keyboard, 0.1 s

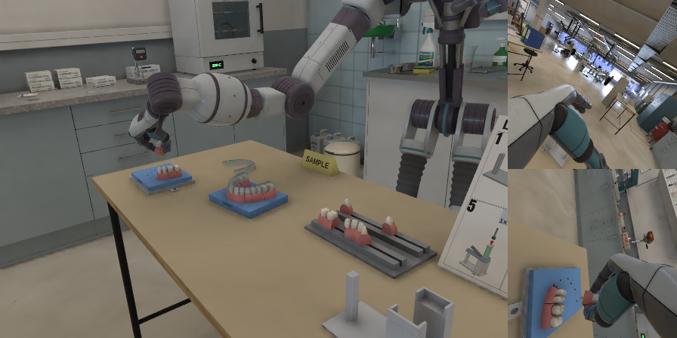R -310 335 1181, 19 77 61, -95 0 30, 12, tips 21 34 153, 23 78 155, 9 55 79. L 323 -14 636, -90 39 18, 22 5 98, 119, tips 21 13 152, 30 -130 154, 6 -130 154. Camera 449, -2 34 94, 100 6 0

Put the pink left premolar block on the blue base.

R> a11 f4 w9 e4 x12
